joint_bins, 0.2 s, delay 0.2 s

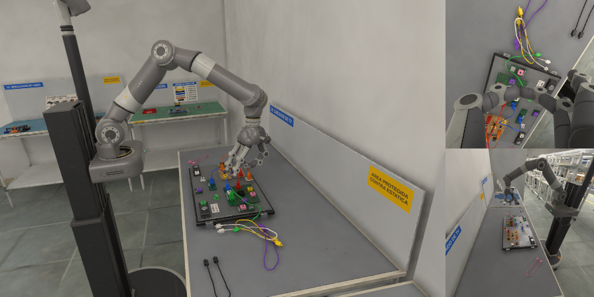R joints -4 38 -34 89 -1 73 109, 603 -215 260, -7 -2 -100, -96 -28 7, 0, tips 0 -11 158, 30 96 176, 0 8 161, -30 96 176. Torso joints 882. Base. Camera 302 -1188 739, 18 92 -36, 98 -21 -6

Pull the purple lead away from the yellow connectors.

137 131 137 128 127 119 99 12 128 120 129 128 135 122 128 137 129 128 136 122 128 128 128 128
